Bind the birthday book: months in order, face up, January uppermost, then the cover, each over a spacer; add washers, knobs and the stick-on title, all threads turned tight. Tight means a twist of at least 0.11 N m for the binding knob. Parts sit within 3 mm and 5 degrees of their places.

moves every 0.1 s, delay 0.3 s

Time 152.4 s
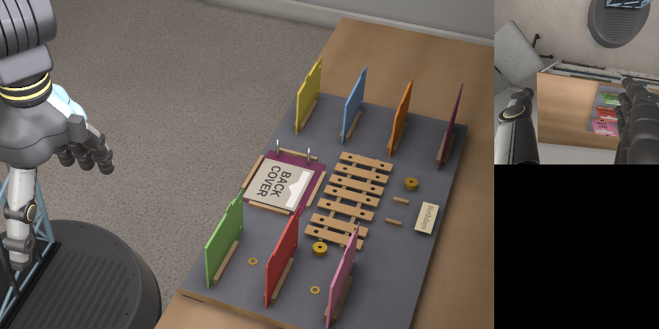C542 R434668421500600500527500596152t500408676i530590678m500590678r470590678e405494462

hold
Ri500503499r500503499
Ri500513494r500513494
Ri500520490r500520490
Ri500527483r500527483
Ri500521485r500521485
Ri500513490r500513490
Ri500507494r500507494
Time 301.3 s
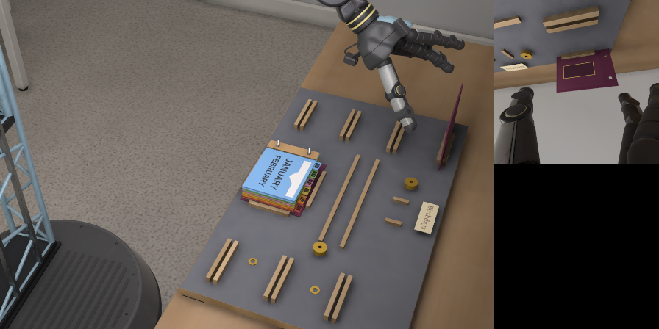C542 R582710540570564467550489586152t500407676i530625657m500591678r470625657e480573605

R508511499
R503506499499499499500
R501500499
hold
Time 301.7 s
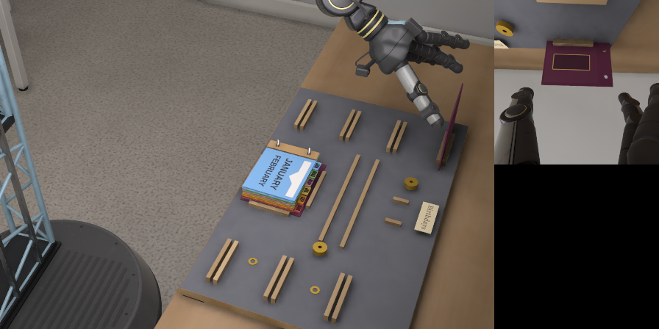C542 R589711541576557470538498592152t500407676i530625657m500591678r470625657e479583607

hold
R501507499
R503514498
R504522498499501500500
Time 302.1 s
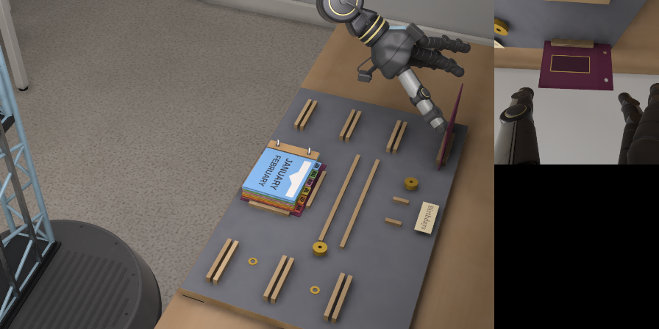C542 R591713541577556470537499593152t500407676i530625657m500591678r470625657e479585607

R505525498
R503527499
R504525498
R504522498
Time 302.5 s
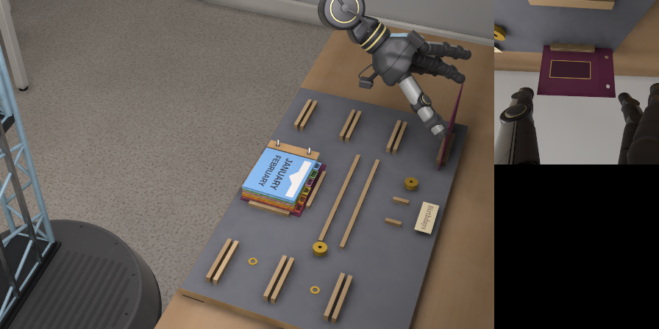C542 R592718540577556470537499593152t500407676i530625657m500591678r470625657e479591606

R503517499
R501509500
hold
hold
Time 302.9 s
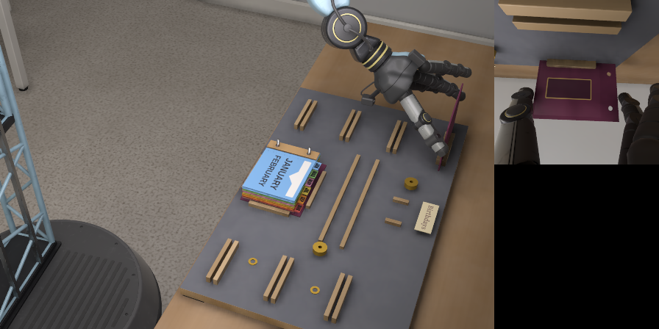C542 R594728539577556469538500593152t500407676i530625657m500591678r470625657e478603605

hold
hold
hold
Rm500499500
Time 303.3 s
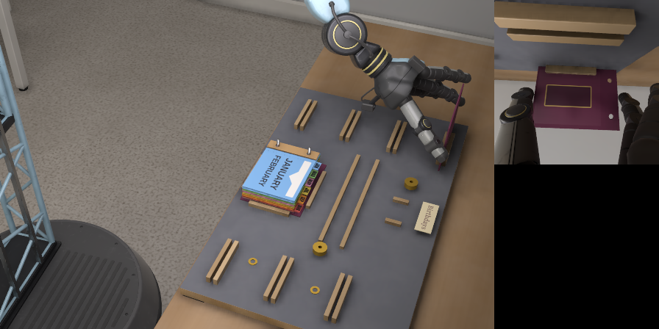C542 R594731539577556469537500593152t500407676i530625657m500591678r470625657e478605604

Rt500504500m500496500
Rt500505500m500495500
Rm500495500
Rt500499500i500499501m500497501r500500501
